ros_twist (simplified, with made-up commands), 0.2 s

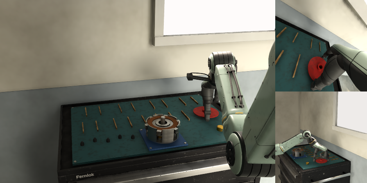R 641 -239 20, 1 0 -100, 85 -52 1, 70, tips 19 -4 149, 19 117 150, 8 52 89, -13 48 80. Base. Camera -142 362 476, 87 -34 -37, -37 -93 0

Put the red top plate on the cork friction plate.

twist: {linear: {x: 0.000, y: 0.000, z: -0.021}, angular: {x: 0.00, y: 0.00, z: 0.00}}
gripper: {position: 0.070}
thumb: {thumb_x: 0.000, thumb_y: 0.000, thumb_z: 0.000}
index: {index_x: 0.000, index_y: 0.000, index_z: 0.000}
middle: {middle_x: 0.000, middle_y: 0.000, middle_z: 0.000}
ring: {ring_x: 0.000, ring_y: 0.000, ring_z: 0.000}
cmd_vel: {linear: {x: 0.000, y: 0.000}, angular: {z: 0.00}}
